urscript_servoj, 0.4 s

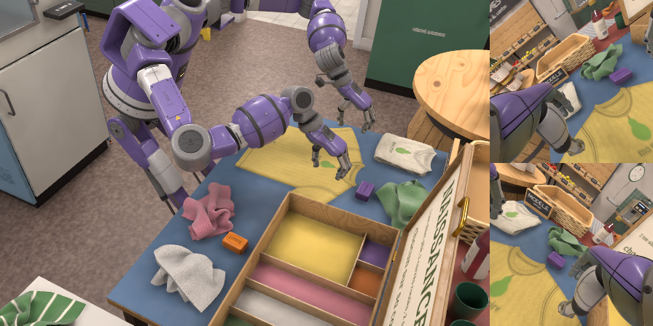R joints 84 35 -61 104 34 -83 57, 574 -110 898, -1 0 -100, 100 0 -1, 51, tips 15 14 125, 21 79 125, 4 81 125, -12 83 122. L joints 112 38 -98 102 47 -67 76, 580 105 899, 0 0 -100, -100 0 0, 54, tips 15 -13 125, 21 -83 125, 4 -82 125, -12 -83 121. Torso joints 415. Base. Camera 765 -1006 1699, -33 67 -66, 89 45 0
servoj([1.4576, 0.6141, -1.0587, 1.8117, 0.5938, -1.4548, 0.9864]) # right
rq_move(120) # right
set_thumb([0.015, 0.014, 0.125]) # right
set_index([0.021, 0.079, 0.125]) # right
set_middle([0.004, 0.081, 0.125]) # right
set_ring([-0.012, 0.083, 0.122]) # right
servoj([1.9556, 0.6689, -1.7119, 1.7861, 0.8260, -1.1688, 1.3181]) # left
rq_move(110) # left
set_thumb([0.015, -0.013, 0.125]) # left
set_index([0.021, -0.083, 0.125]) # left
set_middle([0.004, -0.082, 0.125]) # left
set_ring([-0.012, -0.083, 0.121]) # left
set_torso([0.415])
set_base([0.000, 0.000, 0.0000])

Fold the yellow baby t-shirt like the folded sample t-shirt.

servoj([1.4530, 0.5838, -1.0683, 1.7673, 0.5701, -1.4286, 0.9845]) # right
rq_move(107) # right
set_thumb([0.015, 0.011, 0.125]) # right
set_index([0.021, 0.082, 0.126]) # right
set_middle([0.004, 0.082, 0.125]) # right
set_ring([-0.012, 0.084, 0.122]) # right
servoj([1.9356, 0.6717, -1.7152, 1.7692, 0.8058, -1.1465, 1.3162]) # left
rq_move(107) # left
set_thumb([0.015, -0.012, 0.125]) # left
set_index([0.021, -0.082, 0.125]) # left
set_middle([0.004, -0.083, 0.125]) # left
set_ring([-0.012, -0.082, 0.121]) # left
